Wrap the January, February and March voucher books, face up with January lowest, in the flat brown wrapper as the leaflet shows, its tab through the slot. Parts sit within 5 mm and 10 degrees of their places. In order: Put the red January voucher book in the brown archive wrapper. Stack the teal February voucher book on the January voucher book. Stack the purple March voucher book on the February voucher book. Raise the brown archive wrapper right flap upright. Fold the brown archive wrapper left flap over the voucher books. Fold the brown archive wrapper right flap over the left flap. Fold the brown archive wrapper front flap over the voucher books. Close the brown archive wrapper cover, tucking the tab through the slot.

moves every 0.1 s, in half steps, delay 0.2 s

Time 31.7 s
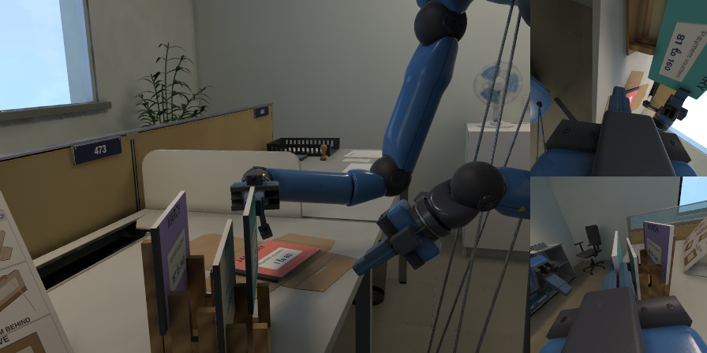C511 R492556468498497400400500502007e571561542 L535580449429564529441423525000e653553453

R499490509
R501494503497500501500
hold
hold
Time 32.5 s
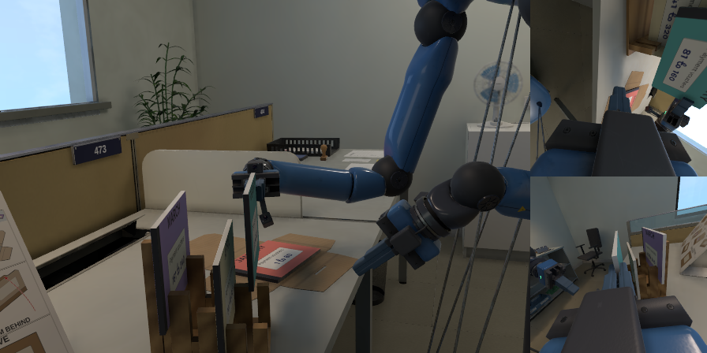C511 R492552474497495400400502503007e572561544 L535580449429564528441423525000e653553453

R513490564499508471500
R516488570499510467500
R517488573500510465500
R515488572497510466500
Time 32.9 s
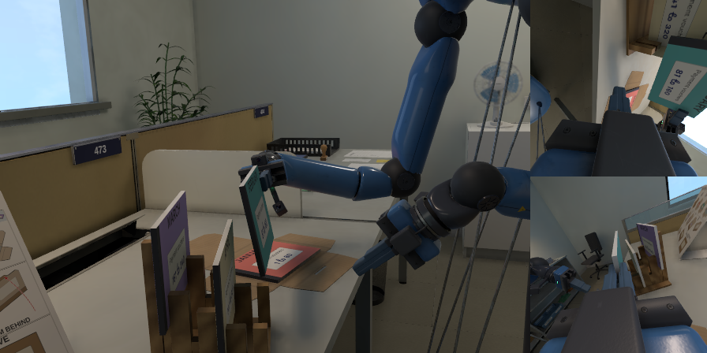C511 R495550486491497400403522508007e578563547 L535580449429564529441423525000e653553453

R510492564497512466500
R506498555500514465500
R501502545501516468500
R497508536502516469500
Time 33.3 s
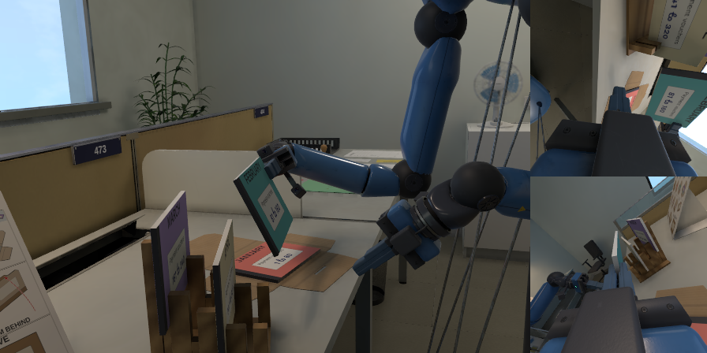C511 R498549501482502402413547517007e585564550 L535580449429564529441423525000e653553453

R493512526502516469500
R493514524502518469500
R493514524502520469500
R493514524502518469500
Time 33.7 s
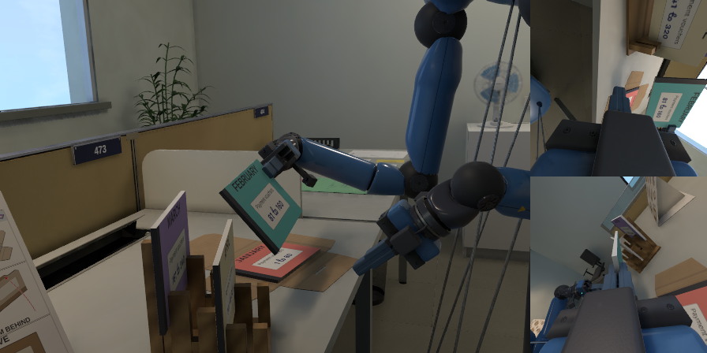C511 R497551508472510404428564527007e590565550 L535580449429564528441423525000e653553453

R493516524502518469500
R493516524504518470500
R493514524504518470500
R496512526504518470500
